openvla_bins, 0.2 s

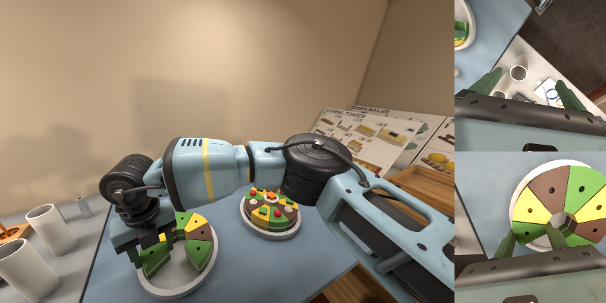R -170 237 356, -1 91 42, 82 -23 52, 59. L -363 182 143, 1 91 42, -62 33 -71, 110. Base. Head -16 25. Camera 419, 0 -91 -42

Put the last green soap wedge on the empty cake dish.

128 128 128 128 128 128 172 128 128 128 128 128 128 255 128 128 128 128 128
